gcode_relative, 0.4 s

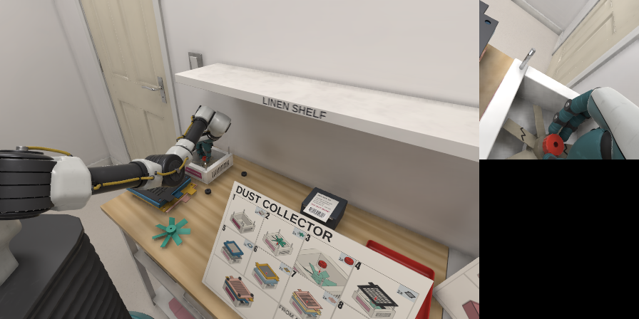R 635 -375 63, 0 0 -100, 70 71 0, 21, tips 16 29 124, 24 65 125, 6 65 125, -10 41 57, -22 40 52. Base. Camera -264 -561 647, 83 3 -55, 3 -100 -1

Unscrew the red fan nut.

G91 G1 X-0.9 Y1.6 Z0.3 A0.0 B0.0 C-32.2 S29.1
M100 (thumb) 0.5 -2.9 0.3
M100 (index) 0.1 1.4 0.1
M100 (middle) 0.0 1.8 0.2
M100 (ring) 0.2 -2.1 2.7
M100 (little) -0.2 -0.3 3.0
